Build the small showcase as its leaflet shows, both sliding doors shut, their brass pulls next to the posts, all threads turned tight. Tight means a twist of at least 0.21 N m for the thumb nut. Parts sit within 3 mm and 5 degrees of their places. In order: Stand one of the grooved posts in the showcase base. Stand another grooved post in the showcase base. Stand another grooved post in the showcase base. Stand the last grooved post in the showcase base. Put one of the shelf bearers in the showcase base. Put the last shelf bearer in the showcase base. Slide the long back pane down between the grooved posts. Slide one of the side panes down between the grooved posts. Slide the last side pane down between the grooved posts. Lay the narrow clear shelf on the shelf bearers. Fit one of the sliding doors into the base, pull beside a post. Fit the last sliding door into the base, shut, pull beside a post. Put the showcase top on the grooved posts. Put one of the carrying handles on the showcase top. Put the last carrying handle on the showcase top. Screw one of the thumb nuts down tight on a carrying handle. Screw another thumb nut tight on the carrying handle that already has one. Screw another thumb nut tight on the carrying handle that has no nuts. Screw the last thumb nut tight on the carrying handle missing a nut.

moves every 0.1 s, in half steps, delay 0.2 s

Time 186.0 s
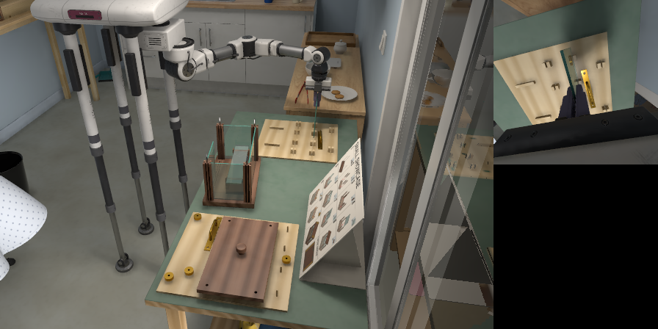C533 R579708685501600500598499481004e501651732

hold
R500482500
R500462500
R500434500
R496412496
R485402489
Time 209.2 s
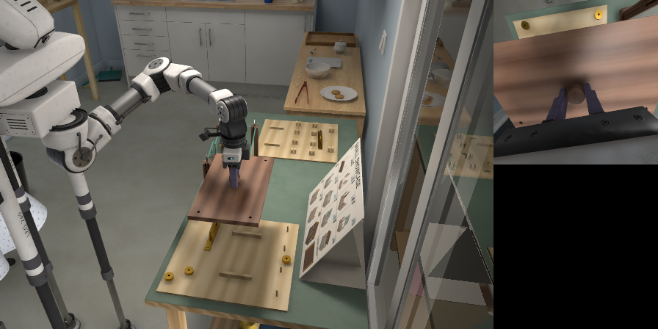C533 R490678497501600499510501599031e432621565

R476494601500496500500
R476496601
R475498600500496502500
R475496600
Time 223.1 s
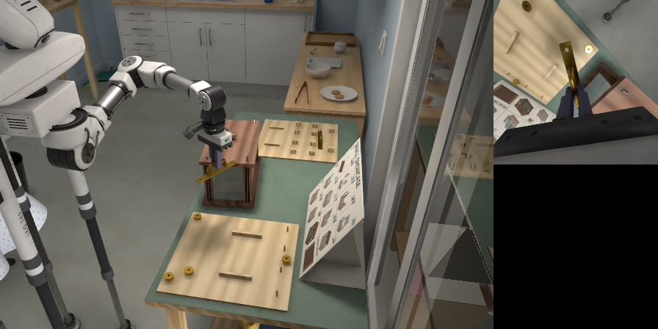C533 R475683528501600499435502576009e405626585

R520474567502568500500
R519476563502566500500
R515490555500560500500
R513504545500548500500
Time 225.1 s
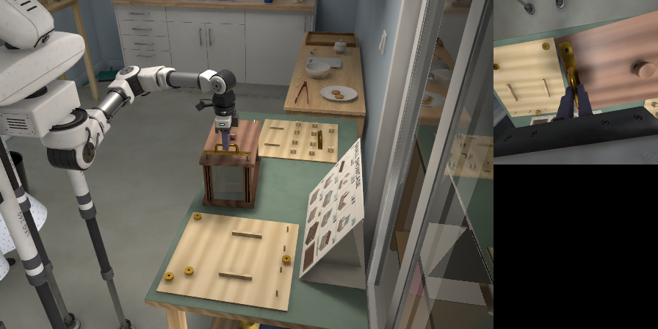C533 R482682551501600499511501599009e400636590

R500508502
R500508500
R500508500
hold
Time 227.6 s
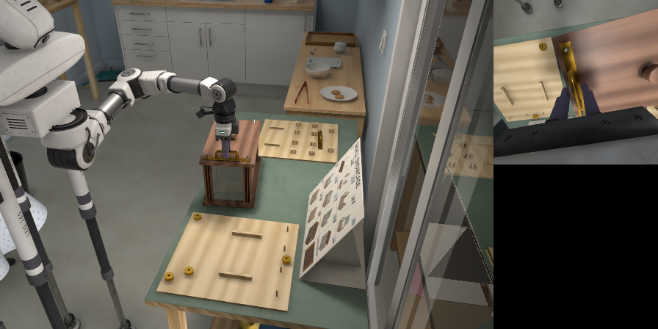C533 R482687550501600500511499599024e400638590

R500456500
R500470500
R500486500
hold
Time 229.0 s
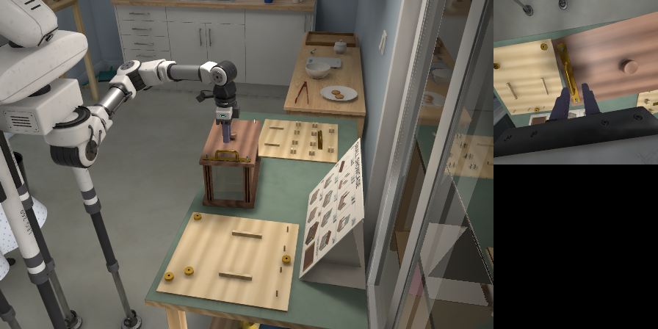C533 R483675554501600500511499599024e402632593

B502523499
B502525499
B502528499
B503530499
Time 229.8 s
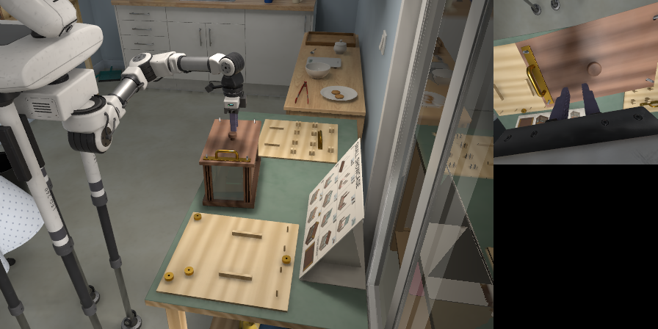C533 R489675575501600500512499599024e408632613

B503539499
B503540499
B503541498
B504543498
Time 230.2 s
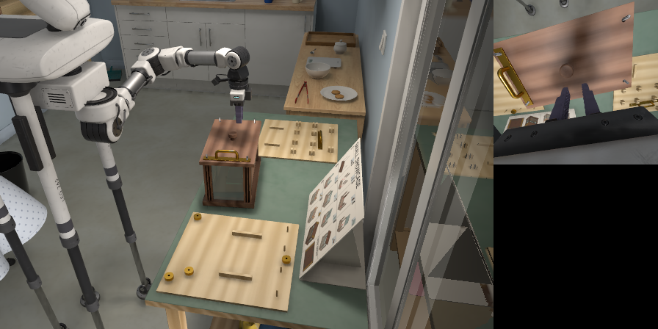C533 R493675588501600500512499599024e412632629

B504544499
B504544499
B503545499
B503545498
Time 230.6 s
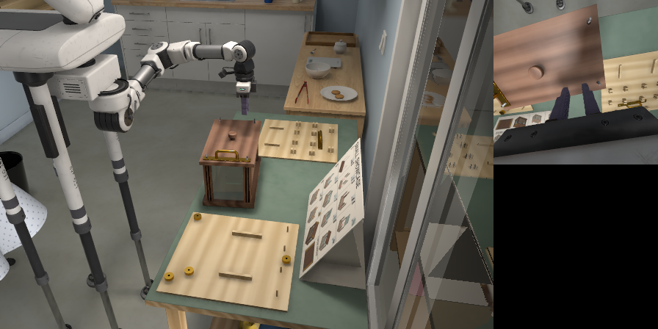C533 R499675607501600500512499599024e418632647

B504545498
B504545499
B504545499
B504545499
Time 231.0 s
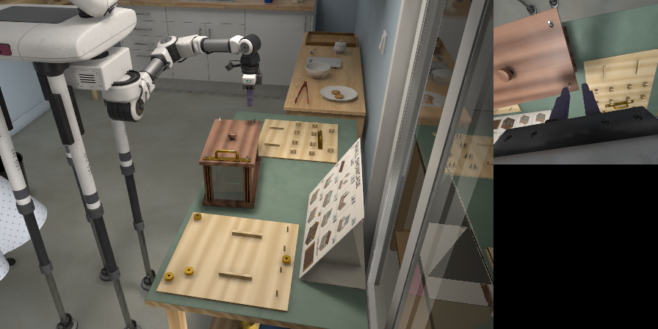C533 R504675626501600500513499599024e424632665

B504544499
B503543498
B503542498
B503542499
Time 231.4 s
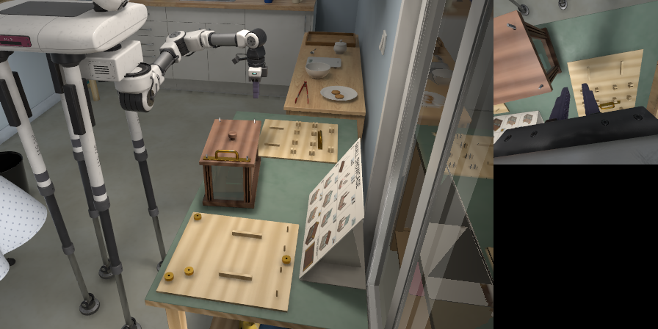C533 R509675642501600500513499599024e430632684

B504541499
B504539499
B503537499
B502535499
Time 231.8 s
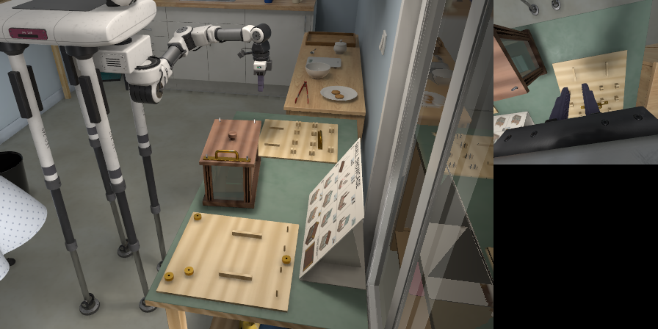C533 R515675659501600500514499599024e435632701

B503533499
B503531499
B502530499
B502528499
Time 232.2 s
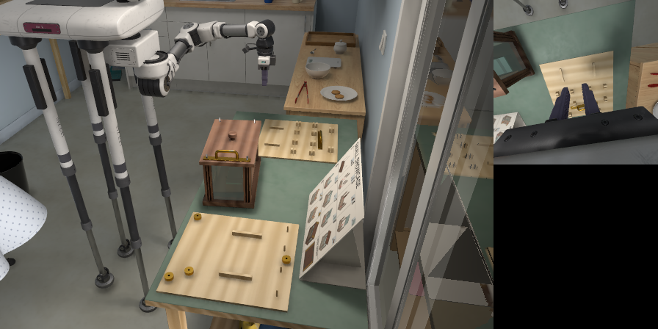C533 R520675676501600500514500599024e440632716

B502525499
B502522499
B502520499
B502517500
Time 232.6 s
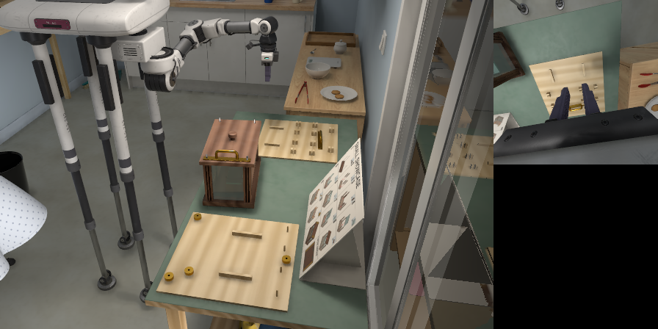C533 R524675687501600500514500599024e444632728

B501515500
B501512500
B501509499
B500506500
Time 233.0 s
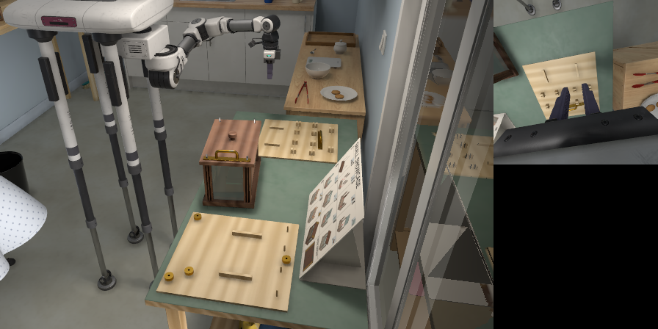C533 R526675694501600500514500599024e446632735

hold
hold
hold
hold
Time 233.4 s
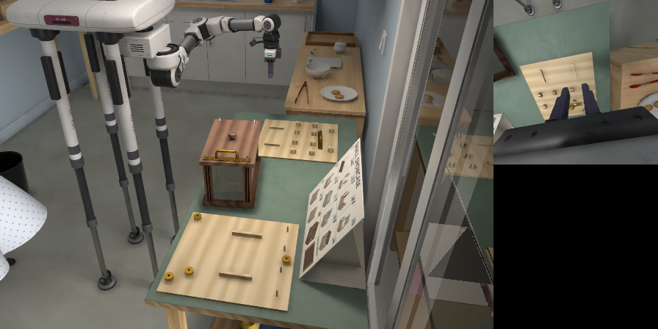C533 R527675697501600500514500599024e447632738

hold
hold
hold
R511510493500510500516
R525524486500520500500
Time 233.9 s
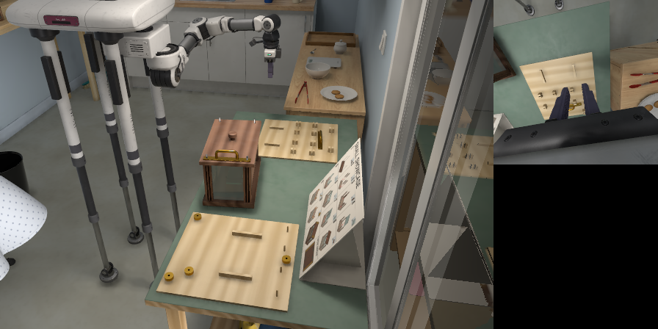C533 R527675697501600500514499599024e447632738

R542540474500532500500
R555552465500544500500
R565560460500552500500
R569564458500556500500
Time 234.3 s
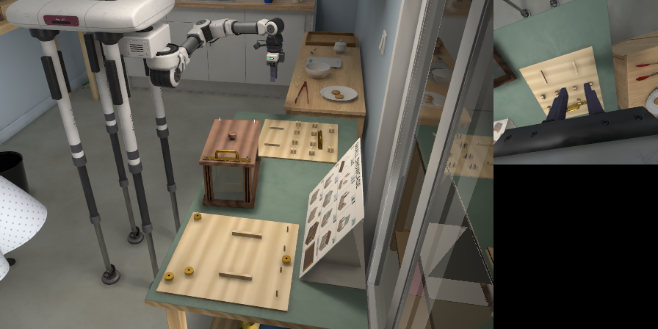C533 R531679695501600500525499597031e452635736

R571564458500558500500
R573564457500558500500
R571564458500556500500
R570566456500556498500
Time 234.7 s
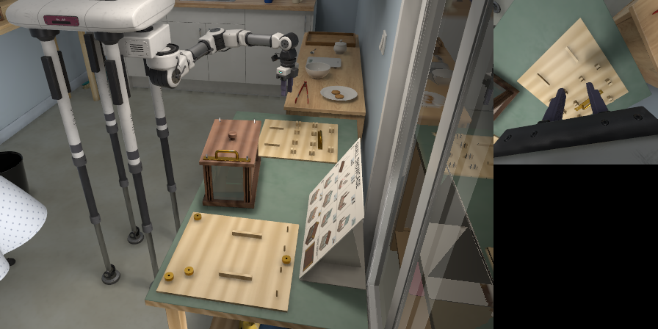C533 R547694685500600500565500576040e468643729

R571566458500558498500
R571564458500558498500
R571564458500556500500
R571562458500554500500
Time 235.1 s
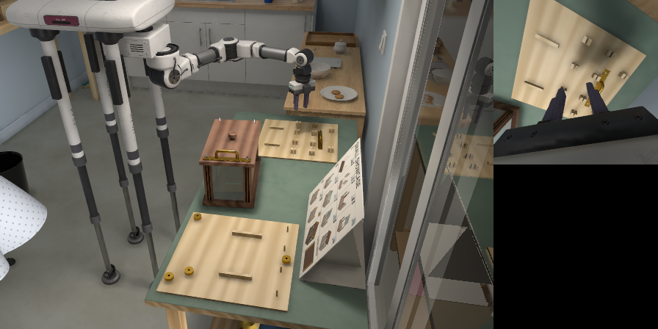C533 R562708675500600500591500542040e482650718

R563556462500550498500
R553548469500542498500
R538534479500530498500
R525522486500520498500
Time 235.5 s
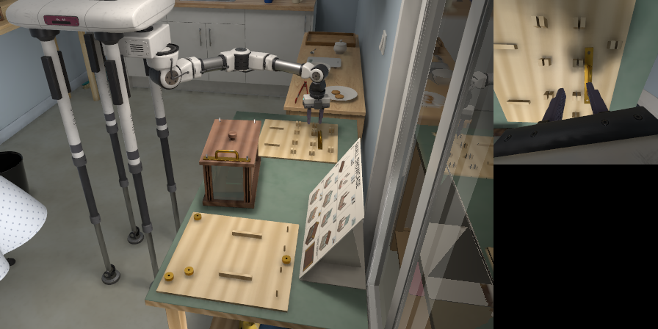C533 R576722666500600500600500502040e494657702

R512508495500510498500
R504502498
hold
hold
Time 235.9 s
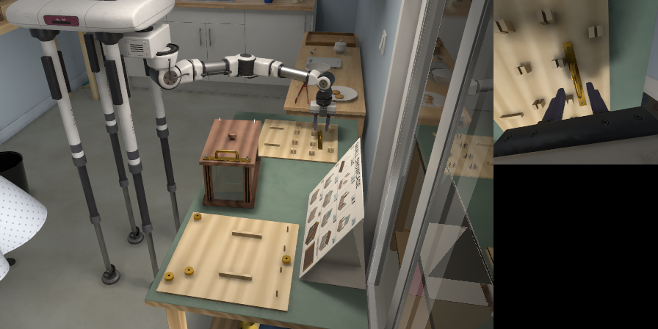C533 R582727663500600500599500485040e498660694

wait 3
R500510500
R500520502
R502530502
R502532502
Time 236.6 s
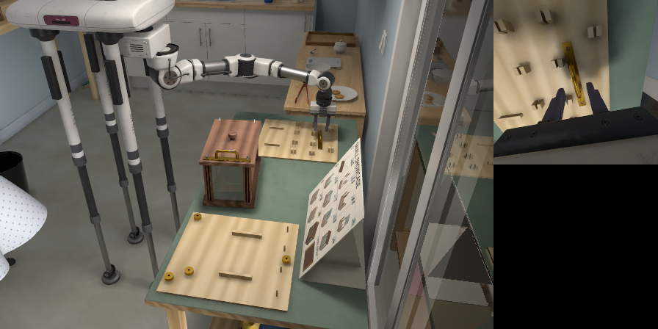C533 R582728663500600500599500485040e498660694

R500528500
R500518500500498498500
R500510500
R500504502500500500500
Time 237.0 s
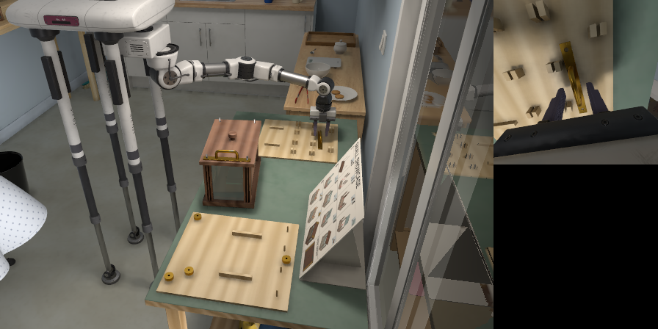C533 R583734663500600500599500485040e498664693

hold
R500498500500500500460
hold
hold
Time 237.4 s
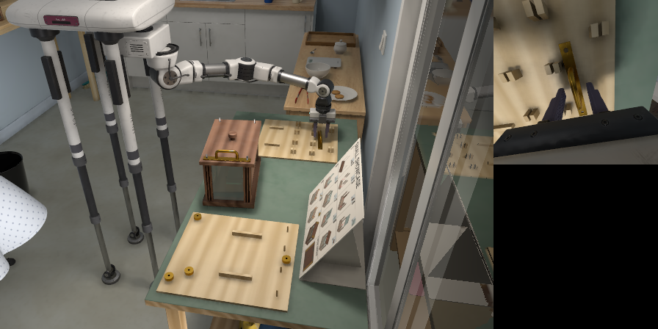C533 R583736663501600500599499486040e498664694

hold
hold
hold
hold
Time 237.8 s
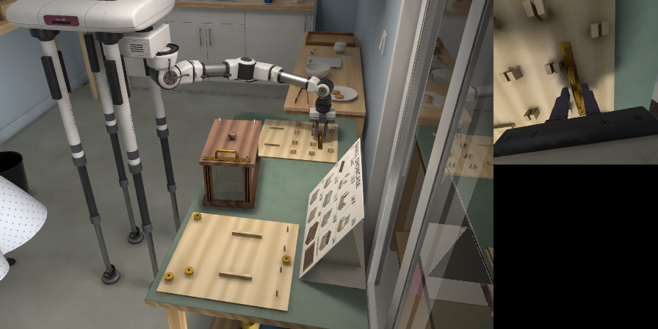C533 R583736663501600500599499486017e498664694

hold
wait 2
R500484500
R500464500
R500434500
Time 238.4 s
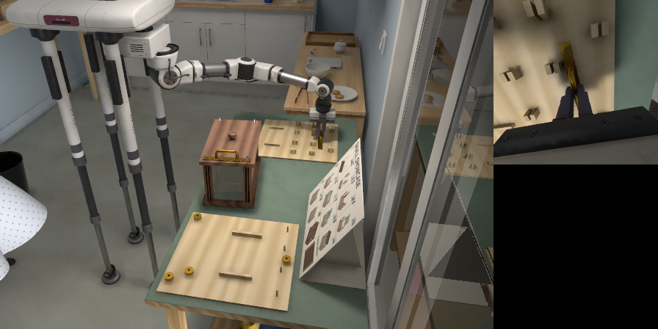C533 R583735663501600500599499486009e498664694

R498414498
R487402493500506500500
R473402488500512502500
R454412482500522502500
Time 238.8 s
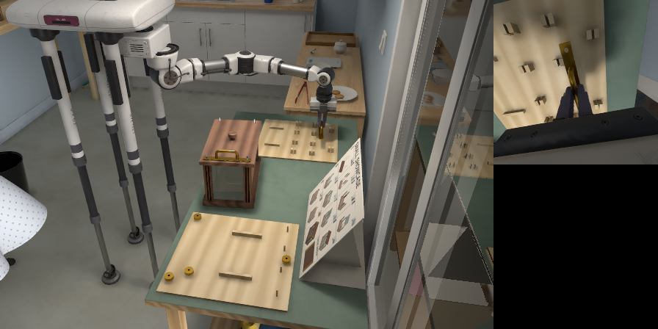C533 R582720663501600500599499485009e497658695

R437424471500530500500
R423442465500536500500
R414454459500540502500e471486541
R412462458500542502500e475490534
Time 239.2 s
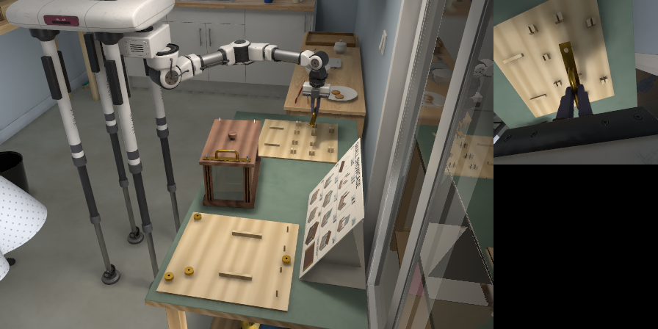C533 R571702658502600500595499468009e493648703

R410466458498544502500
R408464458498544502500
R408464460500544502500
R410464458500544502500
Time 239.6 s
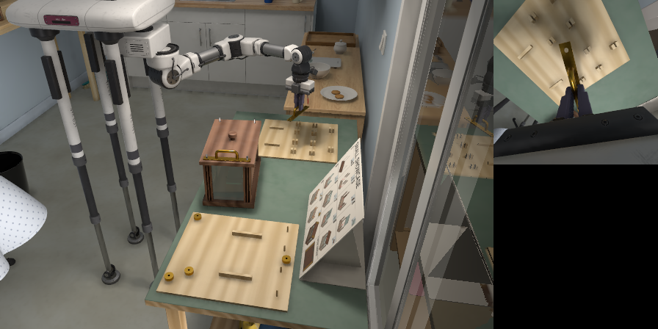C533 R552694649501600500579499439009e487644711

R410464458500542500500
R408464458500542502500
R408464458500544502500
R410464456498544502500e488458501
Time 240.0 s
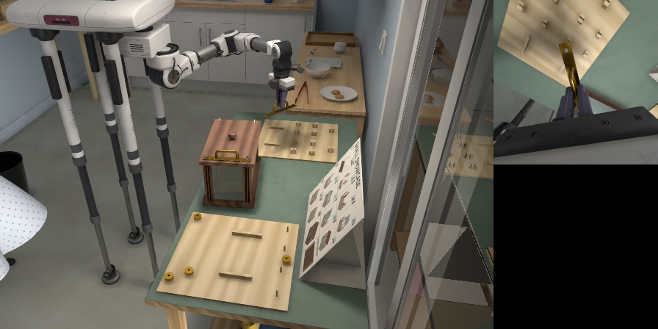C533 R532686640501600500556499417009e483640715

R410464458498544502500e488450497
R408464458500542502500
R410464458500542500500
R412470458500542500500
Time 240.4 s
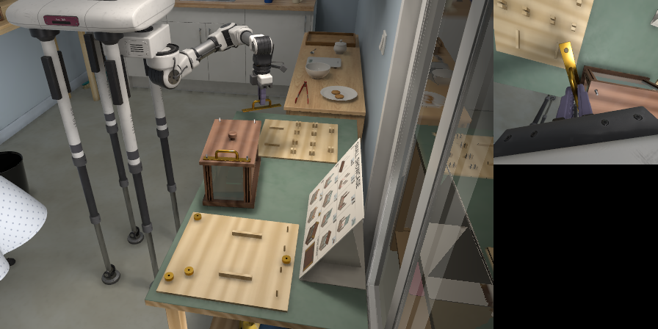C533 R512678631501600499526499404009e481633715

R416478459498542502500
R435506468498532502500
R456532478500522502500
R477538488
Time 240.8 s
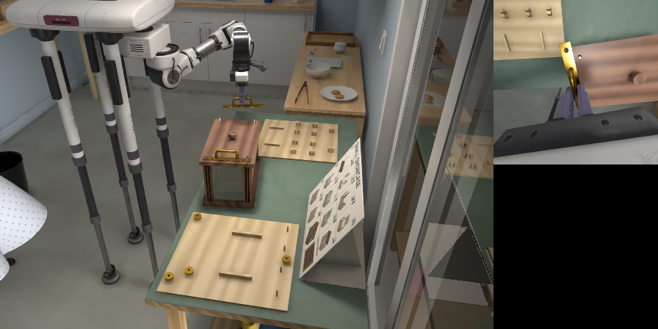C533 R493672622500600499496499400009e483629712

R492530495
R498516498
hold
hold
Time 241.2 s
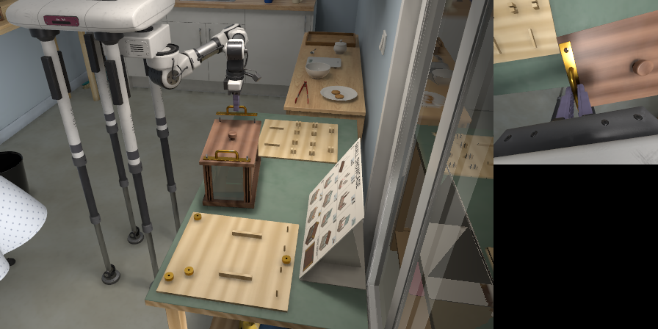C533 R489680620500600500490499401009e485632710

R500498500500502500500
hold
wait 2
R502502500
R502506500498500498500
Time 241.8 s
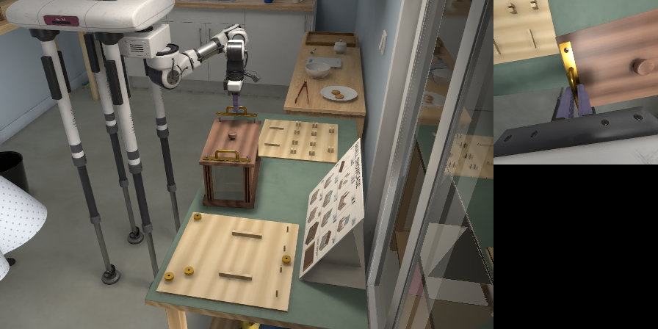C533 R489680620500600499489499401009e485633710

R502508500
R500506500
R500506500
R500506500500500498500
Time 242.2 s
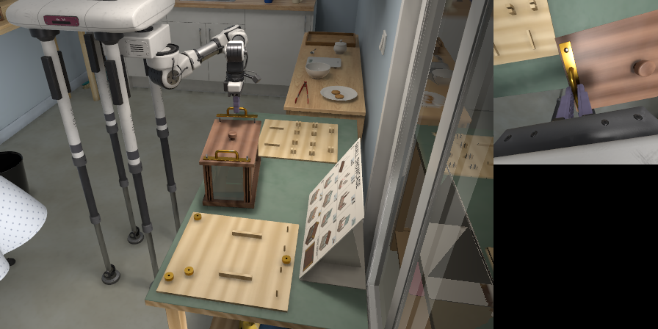C533 R489681620500600498489498401009e485634710

R500506500
R500508500
R502508500
R502506500
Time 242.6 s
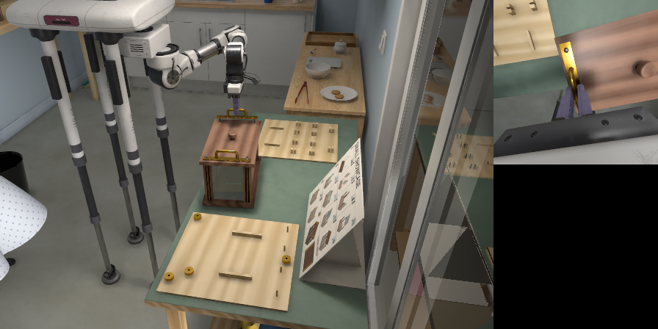C533 R489683620501600498489498401009e485634711

R500504500
hold
hold
hold
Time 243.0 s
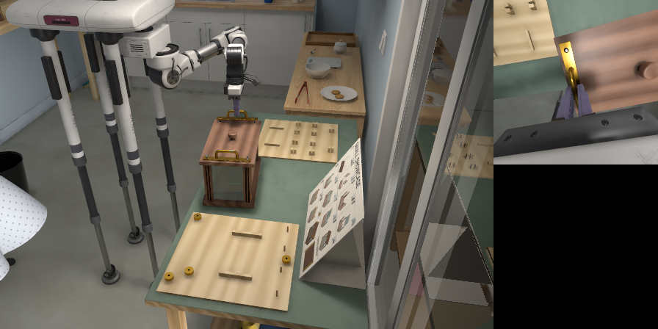C533 R489684620501600498489498401009e485635711

R498506500
R498514500
R500516500
R500512500
R500506500
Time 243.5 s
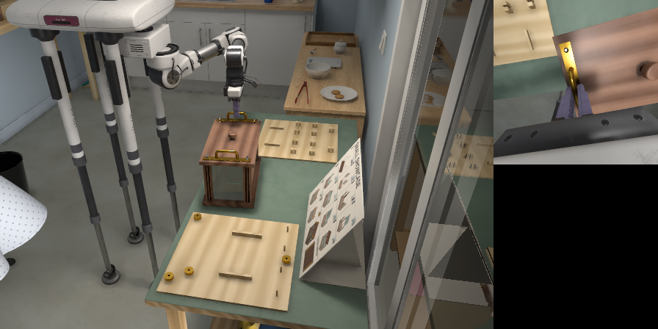C533 R489687620501600498489498401009e485636711

hold
hold
R500502500500500498515
hold
hold
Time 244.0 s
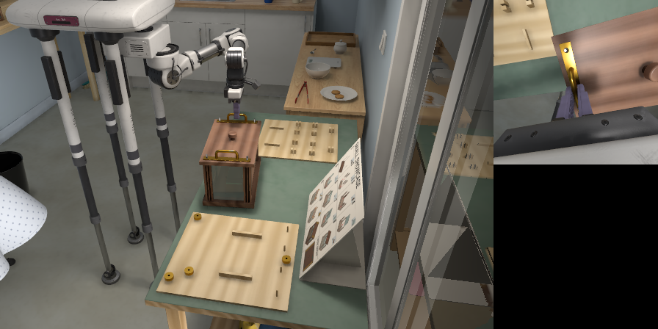C533 R489688620501600498489498401009e486637711

hold
hold
hold
hold
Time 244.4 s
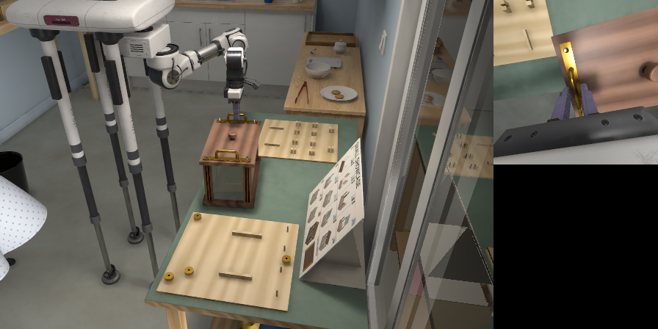C533 R489688620501600498488498401024e486637711

hold
R500484500
R500468500
R500454500
R500448500
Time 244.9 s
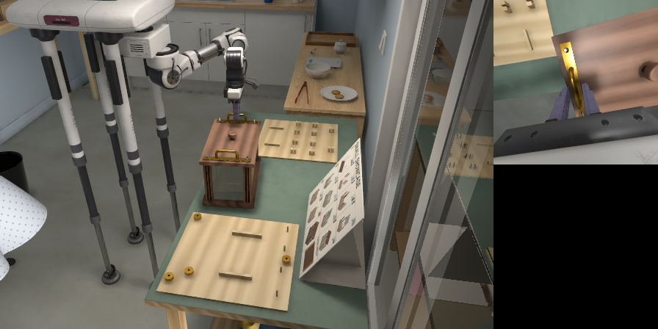C533 R489687620502600498489498401024e485636711

R500456500
R500470500
R500484500
hold
